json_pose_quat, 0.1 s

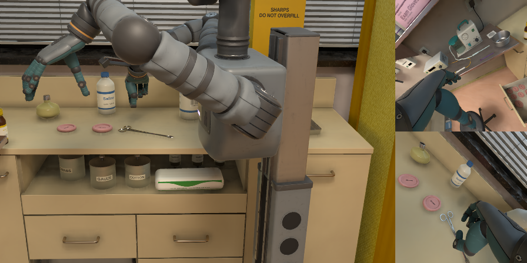R 243 -475 99, 0 0 -100, 0 -100 0, 12, tips 17 28 107, 17 66 108, 6 44 74, -10 40 66, -21 39 59. L 439 -45 277, 0 0 -100, -100 0 0, 96, tips 15 12 123, 21 -106 124, 4 -106 125, -13 -107 122, -28 -104 102. Camera 359 1012 569, -21 -91 -35, -98 21 2
{"right": {"position": [0.243, -0.475, 0.099], "rotation": [0.000, -1.000, -0.001, -0.001], "gripper": 0.012, "thumb": [0.017, 0.028, 0.107], "index": [0.017, 0.066, 0.108], "middle": [0.006, 0.044, 0.074], "ring": [-0.010, 0.040, 0.066], "little": [-0.021, 0.039, 0.059]}, "left": {"position": [0.439, -0.045, 0.277], "rotation": [0.000, -0.707, 0.707, 0.001], "gripper": 0.096, "thumb": [0.015, 0.012, 0.123], "index": [0.021, -0.106, 0.124], "middle": [0.004, -0.106, 0.125], "ring": [-0.013, -0.107, 0.122], "little": [-0.028, -0.104, 0.102]}}

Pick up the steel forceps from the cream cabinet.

{"right": {"position": [0.224, -0.472, 0.081], "rotation": [0.001, -0.997, 0.075, 0.000], "thumb": [0.017, 0.027, 0.107], "ring": [-0.010, 0.040, 0.065]}}
